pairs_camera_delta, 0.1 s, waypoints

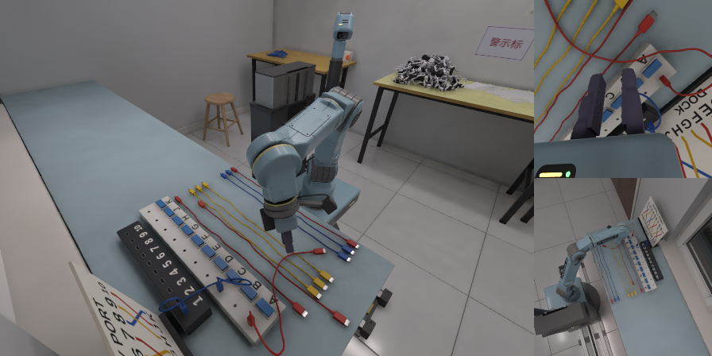R 45 142 511, 17 90 41, 19 37 -91, 19. Base. Camera 555, 2 -80 -60

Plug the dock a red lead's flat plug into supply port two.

position x=+7 y=-6 z=+33 rotation rx=+3.1 ry=+15.2 rz=-6.9 | base forward=+0 left=+0 turn_left=+0.0
